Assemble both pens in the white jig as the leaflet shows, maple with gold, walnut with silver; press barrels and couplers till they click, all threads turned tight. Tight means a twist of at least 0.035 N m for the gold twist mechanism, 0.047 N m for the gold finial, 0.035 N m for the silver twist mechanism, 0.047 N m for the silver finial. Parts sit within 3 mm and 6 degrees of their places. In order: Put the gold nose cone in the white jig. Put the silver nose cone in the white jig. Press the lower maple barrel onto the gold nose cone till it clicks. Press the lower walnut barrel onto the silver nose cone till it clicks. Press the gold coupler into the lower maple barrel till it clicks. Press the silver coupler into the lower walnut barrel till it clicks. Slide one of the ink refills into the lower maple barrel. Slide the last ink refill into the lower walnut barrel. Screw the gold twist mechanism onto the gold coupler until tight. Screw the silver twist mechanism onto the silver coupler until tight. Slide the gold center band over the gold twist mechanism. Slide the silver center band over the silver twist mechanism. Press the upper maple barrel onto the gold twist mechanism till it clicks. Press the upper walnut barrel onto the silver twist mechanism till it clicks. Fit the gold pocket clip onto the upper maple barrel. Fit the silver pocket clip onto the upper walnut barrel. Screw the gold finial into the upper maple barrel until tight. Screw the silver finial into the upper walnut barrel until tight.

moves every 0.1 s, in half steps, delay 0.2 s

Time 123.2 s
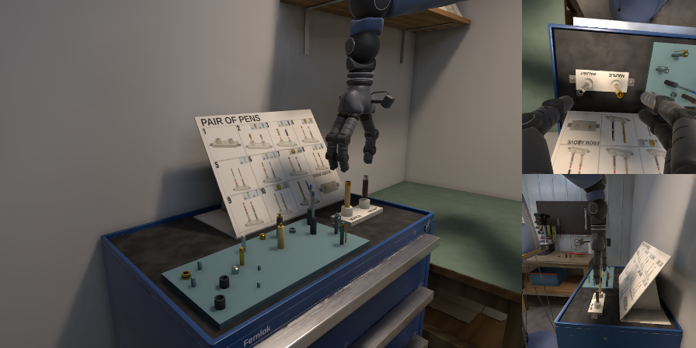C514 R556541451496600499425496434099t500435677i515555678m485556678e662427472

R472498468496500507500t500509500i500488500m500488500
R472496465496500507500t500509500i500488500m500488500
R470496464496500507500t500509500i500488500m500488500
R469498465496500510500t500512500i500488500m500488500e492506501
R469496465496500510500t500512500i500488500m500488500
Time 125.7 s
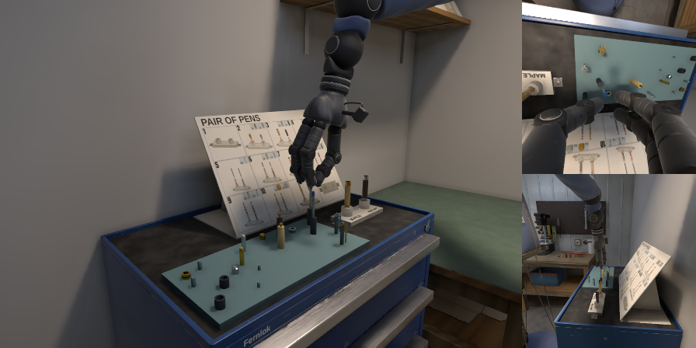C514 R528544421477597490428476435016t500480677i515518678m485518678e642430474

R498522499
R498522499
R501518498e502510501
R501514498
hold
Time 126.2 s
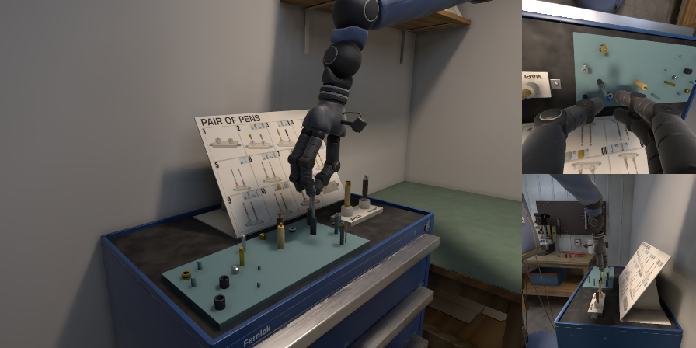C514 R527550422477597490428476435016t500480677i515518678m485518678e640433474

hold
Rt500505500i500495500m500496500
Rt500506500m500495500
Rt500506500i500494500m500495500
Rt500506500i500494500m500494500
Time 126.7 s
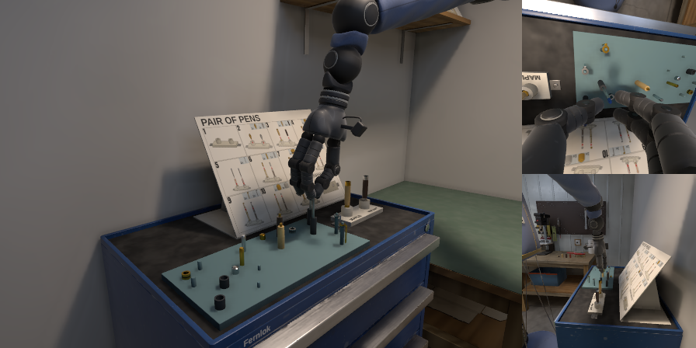C514 R527551422477597490428476435010t500483677i515516678m485516678e640433474

R501498496t500506500i500494500m500495500
Rt500506500i500494500m500494500
Rt500502499i500498499m500499499
Rt500503498i500497498m500498499
Rt500506497i500494497m500497498
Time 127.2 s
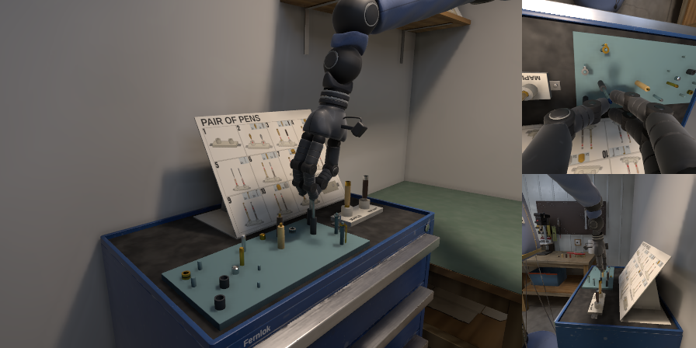C514 R528551422477597490428476435000t500490677i515510679m485509678e640433474

Rt500507496i500494497m500496498
Rt500507497i500493497m500496498
R500494497m500497499
R500482497t500504499m500498500
R500466497t500502500i500495499m500501501
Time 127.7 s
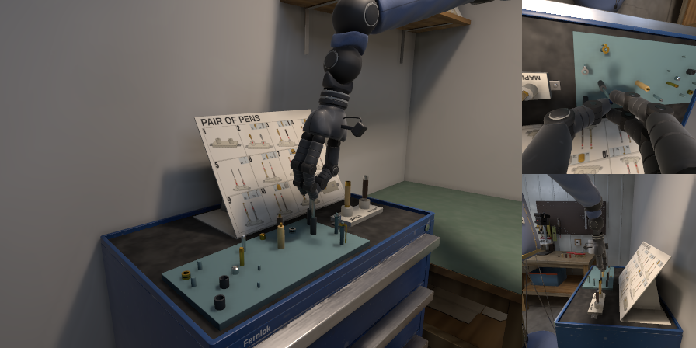C514 R528551422477597490428476435000t500492676i515510678m485506676e640433474

R501448496t500501500i500496499
R503438500t500502499e522474496
R521440521e546478495
R543446542e581490498
R558452558e598502497
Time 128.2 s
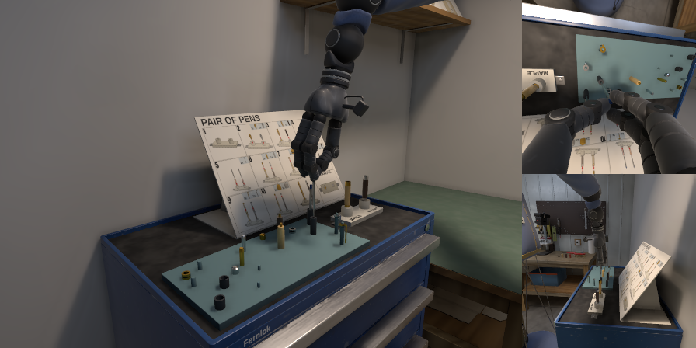C514 R529538424476597491428476435000t500491677i515510678m485507677e647427473

R563456565t500504499i500495498e595508494
R561462564t500504498m500499499e589510492
R554468557t500505497i500494497m500498499e576512492
R546476548t500506497i500493497e562514493
R537482540m500498499e551514493
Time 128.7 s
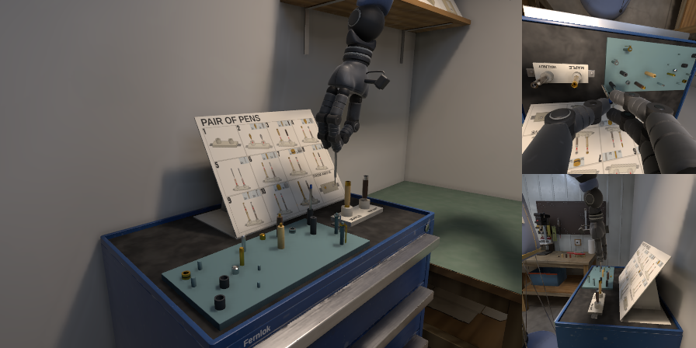C514 R544528440476597490428475435000t500491676i515510678m485507677e668428472

R529492528t500505499i500494498e535514496
R518500519t500504499m500499500e523512498
R509500508t500503499i500495498m500501500
R503498500t500501499i500496498m500501501
hold
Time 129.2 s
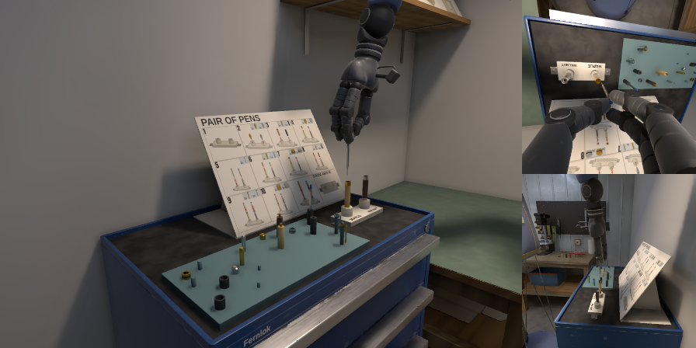C514 R553526449476597490428476435000t500491676i515510678m485506677e680431470

Rt500502499
hold
R500502497
R501506498
R503508497503500500500
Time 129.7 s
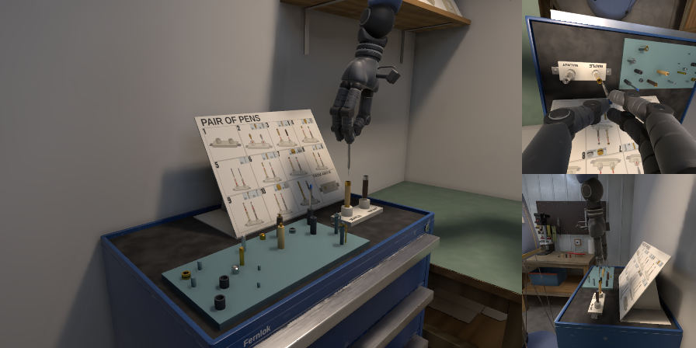C514 R553526450476597491428476435000t500490676i515509678m485507677e680431470

R501508496504500501500
R501506496504500501500
R501508496
R501508496
R501508496
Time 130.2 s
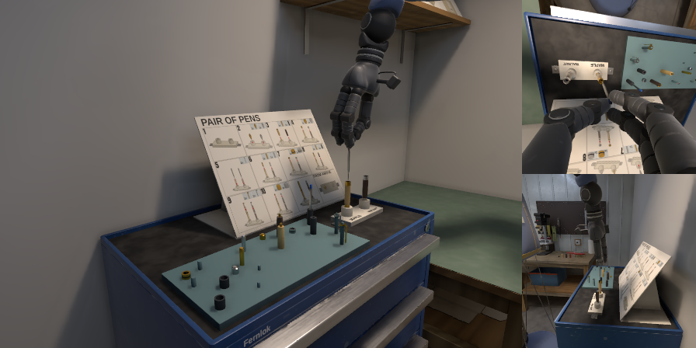C514 R553529450476597493428477434000t500490676i515509678m485507677e680432470

R501508496
R500508497
R500508497
R501494496t500504499i500496499
Rt500504498m500499499
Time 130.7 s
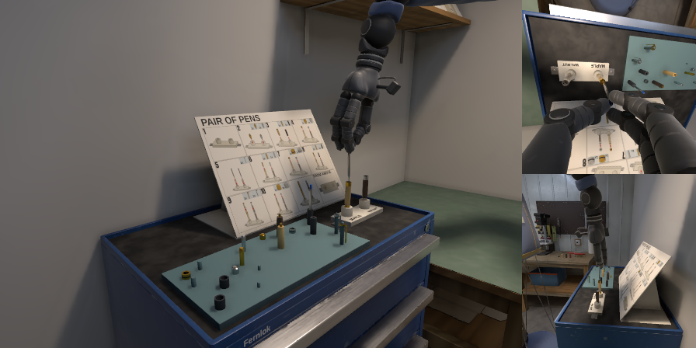C514 R553532450476597493428478434000t500491676i515508677m485507677e680433471

hold
hold
hold
hold
R500494497t500503499i500497499m500498500
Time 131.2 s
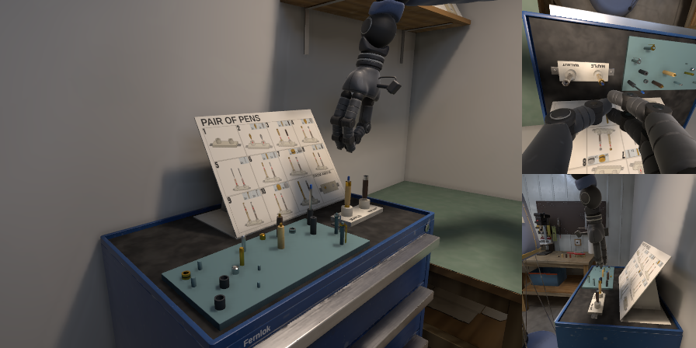C514 R553531450476597493428477434000t500493675i515507677m485507677e680433471

R500488497t500501500i500499500m500500501
R497478497
R494472498
R490478499
R487488502
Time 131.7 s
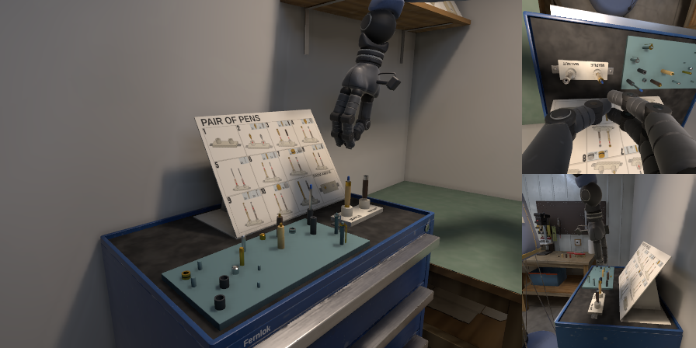C514 R552527450476597493428477434000t500493676i515507677m485508678e680432470

hold
R497498497
hold
R501496496
hold
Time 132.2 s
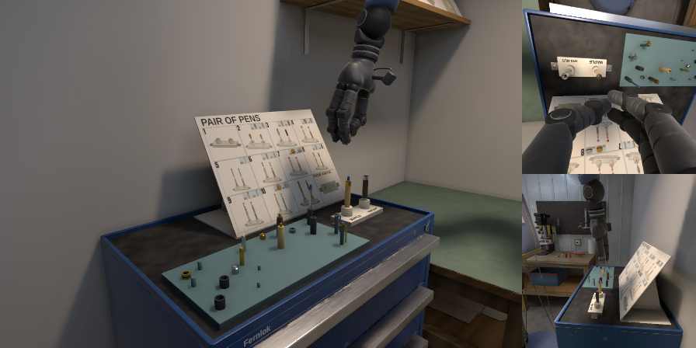C514 R551526451476597493428477434000t500493676i515507677m485508678e678431471

hold
R488506490t500501500i500500499
R473514479t500495500i500505500m500504500
R461522472498500499500t500490501i500510501m500509500e454494508
R451530465t500488500i500511501m500511500e442494508
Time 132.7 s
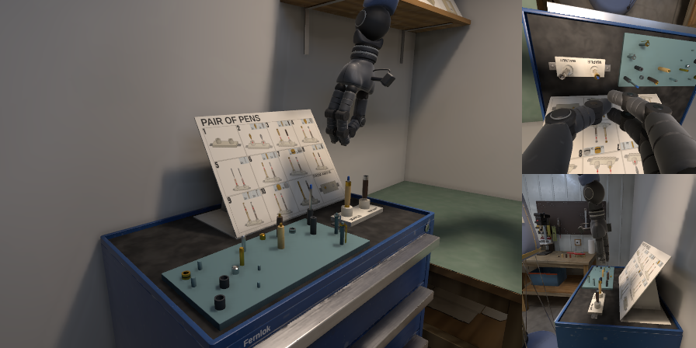C514 R548528449476597493428477434000t500492676i515507677m485508678e674431471

R442538457497500500500e436502510
R439540455t500496500
R445538460499500502500
R457534468
R470528477499500502500
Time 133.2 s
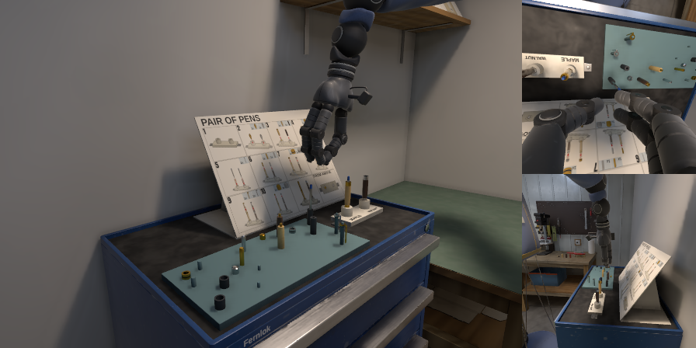C514 R532539439477597491428477435016t500480676i515518678m485519678e654430474

R483522483
R492510491
hold
hold
hold
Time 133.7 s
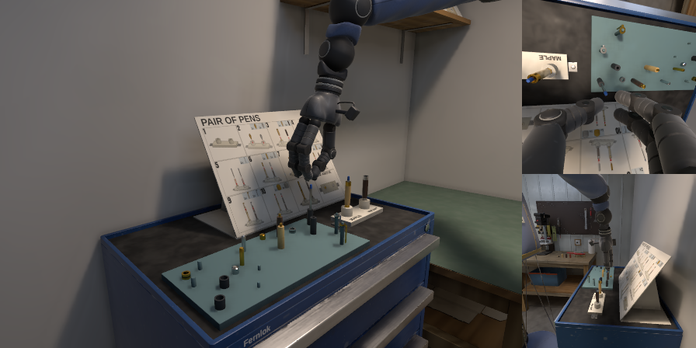C514 R528544435477597490428476435016t500480676i515518678m485519678e648432474

R501506496
R501516496e503508503
R501522498e499508502
R501522498
R501518496
R501512496
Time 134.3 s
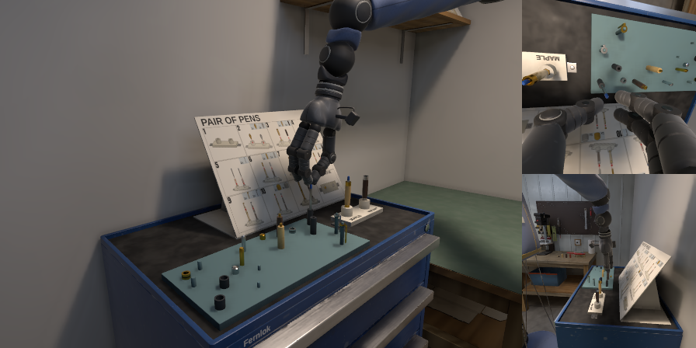C514 R528548436477597490428476435016t500480676i515518678m485519678e647434475

R500506497
R500500497
hold
Rt500504500i500496500m500496500
Rt500505500i500495500
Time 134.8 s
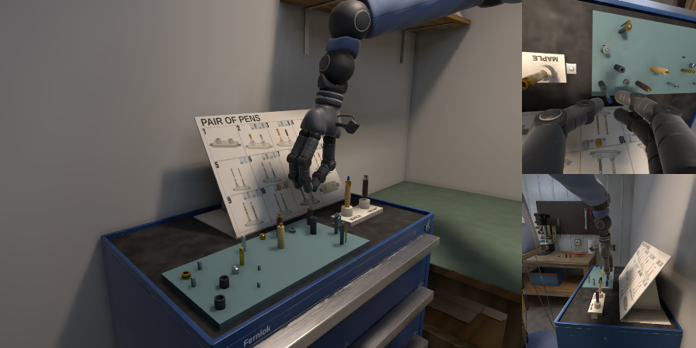C514 R528551435477597490428476435016t500480676i515518678m485519678e646435475

Ri500495500m500495500
Rt500505500i500495500m500495500
Rt500505500i500495500m500495500
Ri500495500m500495500
Rt500505500i500495500m500495500
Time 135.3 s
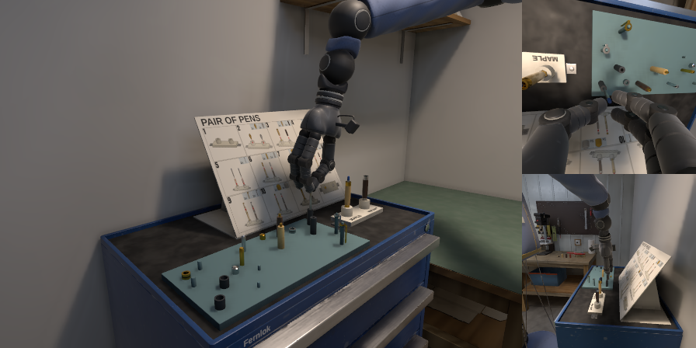C514 R528551435477597490428476435003t500487676i515512678m485512678e646435475

Rt500501500i500499500m500499500
Rt500503498i500497498m500499499
Rt500505497i500495497m500498498
Rt500507497i500494497m500496498
hold
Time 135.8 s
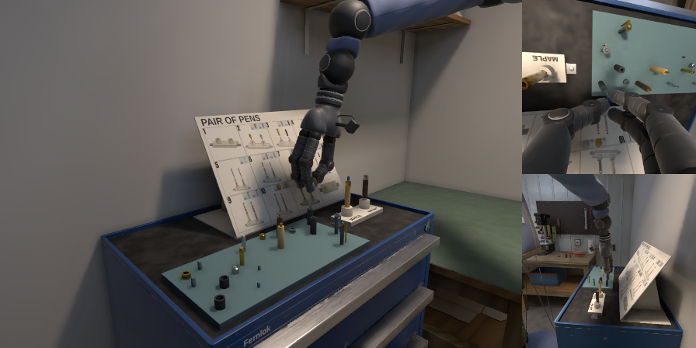C514 R528551435477597490428476435000t500490676i515510678m485508677e646435475

Ri500494498
Ri500493498
hold
R500494497i500492497
R500480497
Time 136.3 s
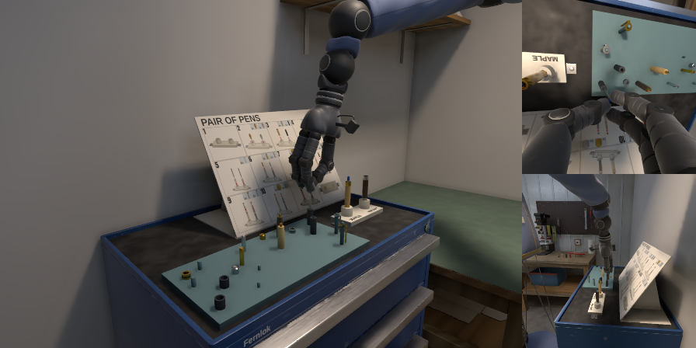C514 R528551435477597490428476435000t500491676i515510678m485506676e646435475

R501462496
R501444496
R506430500e524472494
R524422512e546470492
R546422526e570480492
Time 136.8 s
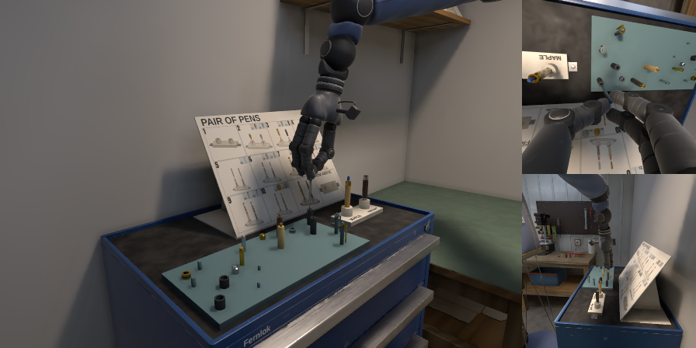C514 R528540436476597490428476435000t500491676i515510678m485506676e650430474

R565434541e587492491
R578448551e596506490
R584458556e601518490
R586466556e598524487
R585474555e591524483
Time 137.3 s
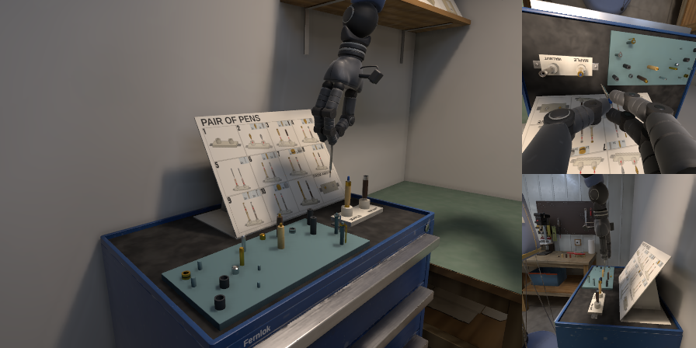C514 R546523448476597490428475435000t500491676i515510678m485506676e674429471

R579484552
R566500543
R552516532
R530526518
R513526506
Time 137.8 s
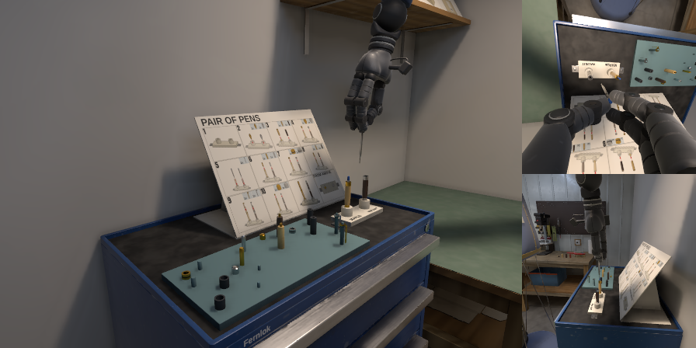C514 R565521461476597490428475435000t500491676i515510678m485506676e692435467

R503514500
R503502497
hold
hold
hold
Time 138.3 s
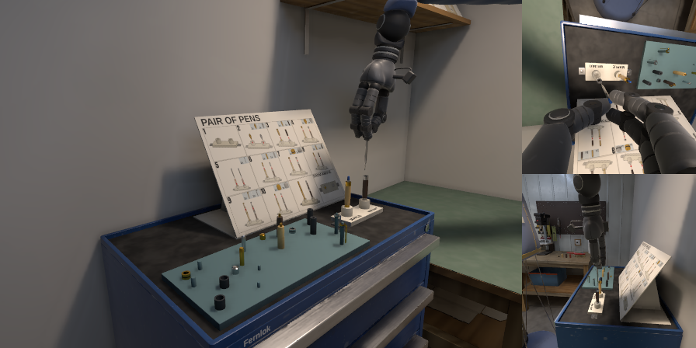C514 R568526463477597490428476435000t500491676i515510678m485506676e696439467

R500502497
R500506497
R501508498498500499500
R503508497
R503508497
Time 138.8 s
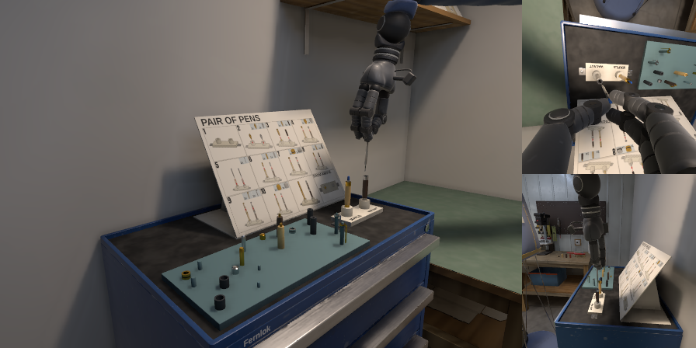C514 R568527463477597490428476435000t500491676i515510678m485506676e696439467

R501508496
R500508497
R500508497e501498498
R500508497e501498498
R500506497e503506500
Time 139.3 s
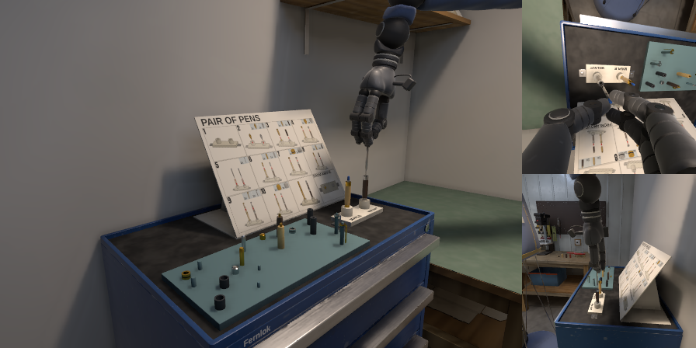C514 R568531463477597489428476435000t500491676i515510678m485506676e696439467

R501508496
R501508496
R501508496
R500506497
R500504497
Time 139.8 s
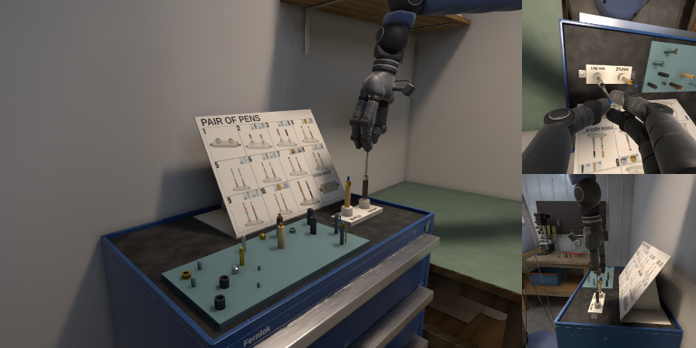C514 R568534463477597490428476435000t500491676i515510678m485506676e696440467

R500502497
R501502496
R501502496
R501502496
R500502497
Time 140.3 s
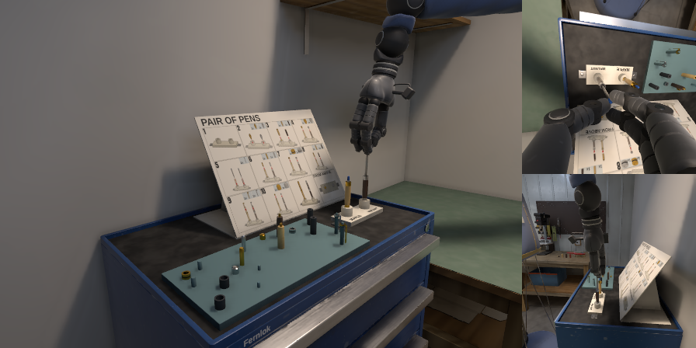C514 R568535463477597489428476435000t500491676i515510678m485506676e696441467

hold
hold
R501498496
hold
hold
R500496497
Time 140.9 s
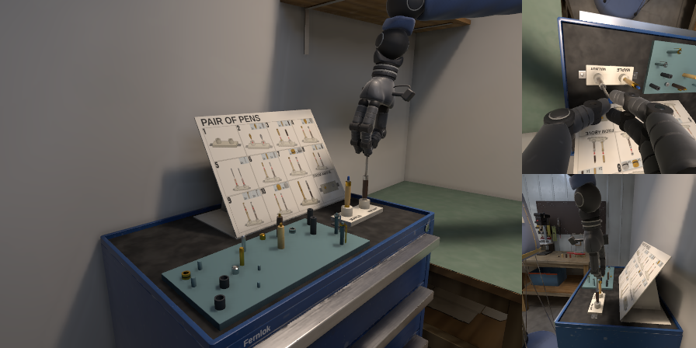C514 R568536463477597489428476435000t500491676i515510678m485506676e695441467

R500500497i500491496m500498499
R500508497
R500516497
R500520497500498500500
R501522496
R501522496500500500500
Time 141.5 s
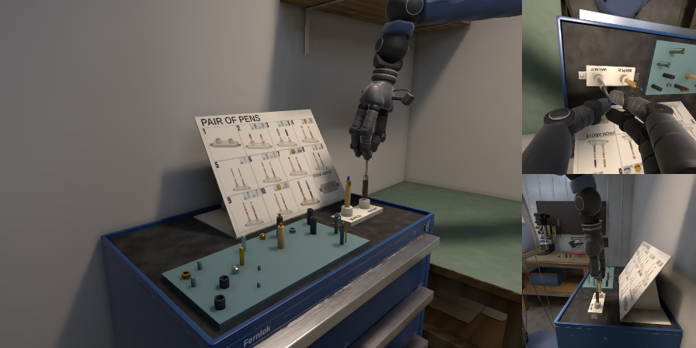C514 R568540463478597489428476435000t500491676i515509678m485506676e695442468

R500520497
R500520497
R501520496
R500518497
R500512497
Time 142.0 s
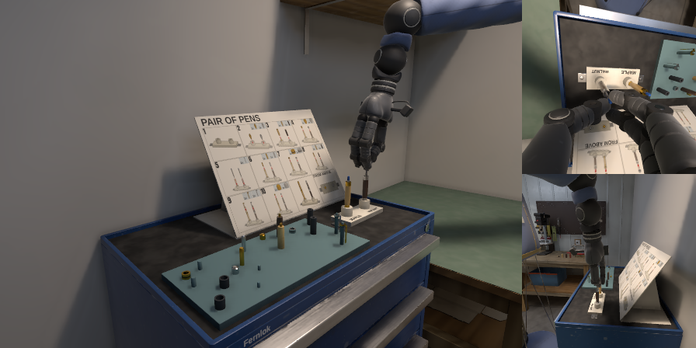C514 R568547463478597489428476435000t500491676i515509678m485506676e694445468

R501510496e498498499
R501506496e498496499
Re503504500
hold
hold
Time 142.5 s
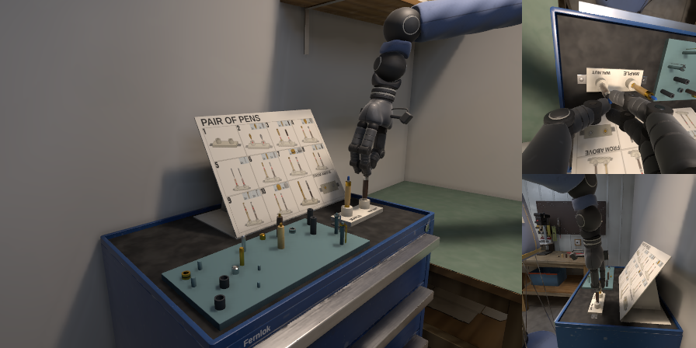C514 R568550463478597489428476435000t500491676i515509678m485506676e694445469

hold
Rt500502499i500496498m500499500
Rt500501500i500499500m500499500
Rt500498500i500502500m500502500
Rt500497500i500503500m500503500
Rt500496500i500504500m500505500
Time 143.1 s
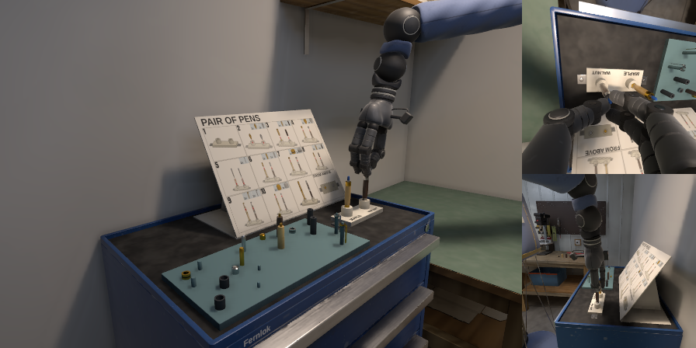C514 R568550463478597489428476435000t500490676i515510678m485506676e694445469

Rt500493500i500506500m500507501
Rm500507501
Rm500506501
Ri500501500m500504501
Rt500499500
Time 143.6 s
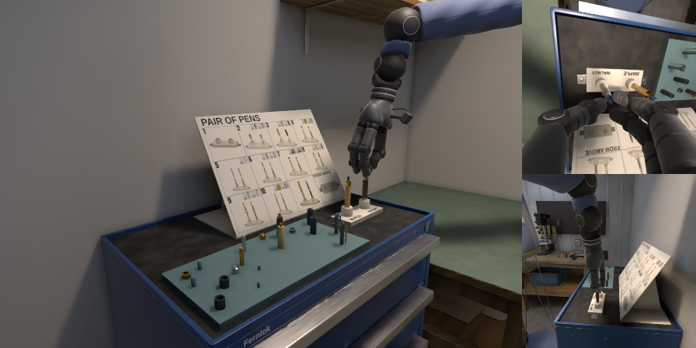C514 R568550463478597489428476435010t500483676i515516678m485513677e694445469

R500490497t500493501i500507500m500508501
R500476497
R498464496502500494500t500494500i500506500
R497458492506500487500
R488462487509500481500
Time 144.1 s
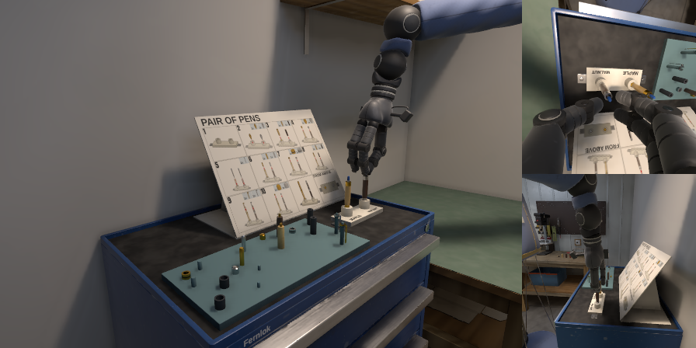C514 R568548463477597489428476435021t500478677i515521678m485521678e694444468

R482472481512500474500
R480488480514500475500e399448513
R485506484510500482500e423464507
R494510489505500488500e454486505
hold
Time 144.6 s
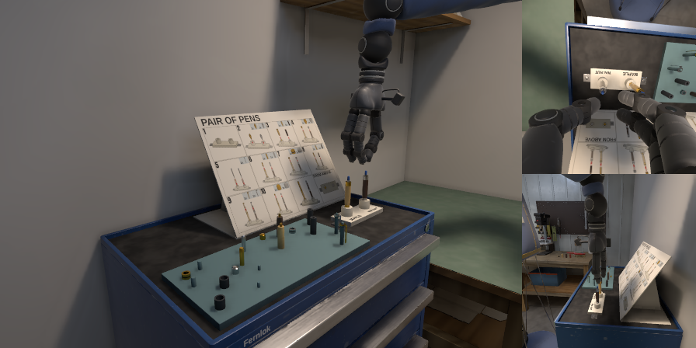C514 R565541460496600499426496433026t500475676i515524678m485523678e672431472

hold
R501498496
hold
hold
hold
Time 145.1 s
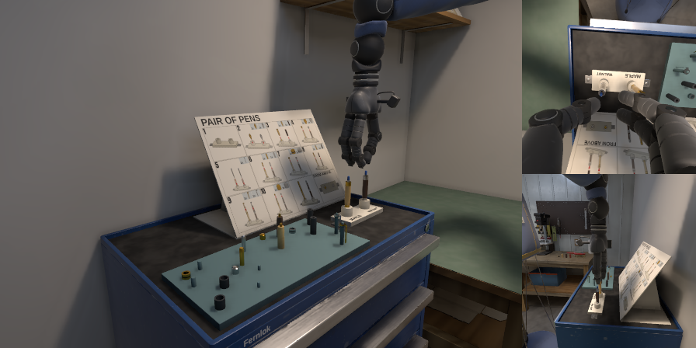C514 R565542460500600500425500433026t500475676i515524678m485523678e668430472

R498496496
hold
R500496497
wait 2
Rm500501500
Rt500490504i500509503m500510503
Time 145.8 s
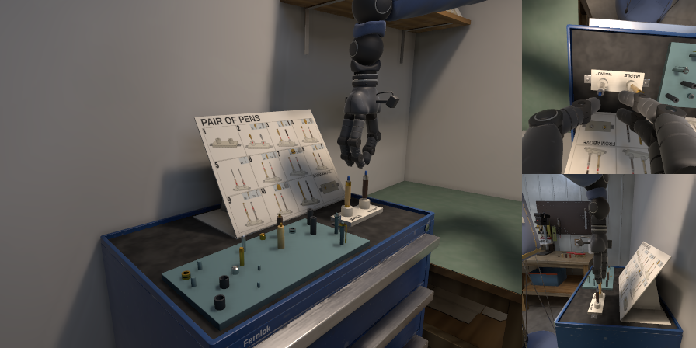C514 R564542460500600500425500433026t500475676i515524678m485523678e668430472

Rt500469507i500527505m500527505
Rt500450504i500550503m500550503
Rt500444497i500551499m500551499
Rt500460494i500538496m500538496
Ri500524495m500524495
Rt500492497
